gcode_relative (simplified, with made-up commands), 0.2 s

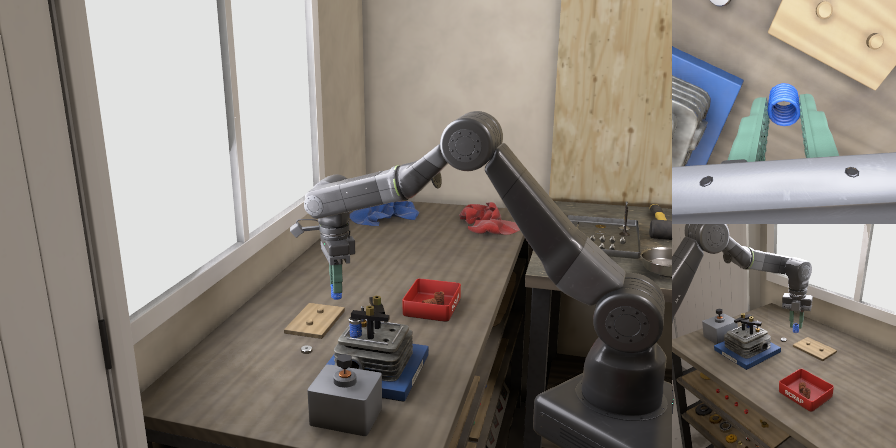R 643 270 129, 1 0 -100, 93 -38 1, 24. Base. Camera -633 1105 785, 79 -52 -31, -56 -83 -4

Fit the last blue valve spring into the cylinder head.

G91 G1 X-37.4 Y8.1 Z24.7 A0.0 B0.0 C0.0 S0.0
